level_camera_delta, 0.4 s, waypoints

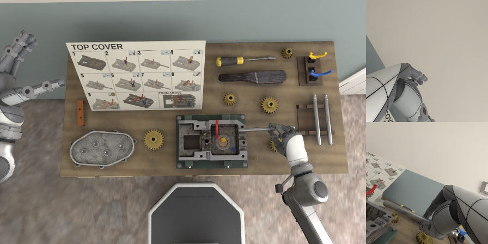R 294 950 149, -33 71 63, -5 -68 73, 1, tips 17 38 134, 17 62 135, 7 49 68, -11 46 60. L -297 541 227, 79 -9 60, 60 -3 -80, 104, tips 9 10 133, 25 -112 135, 7 -113 135, -11 -113 131. Base. Camera 1051, -1 98 18, 100 1 0

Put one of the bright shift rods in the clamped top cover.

R489516496504511505499t503527489i505473487m500500501r500499501 L499501500 B500500500
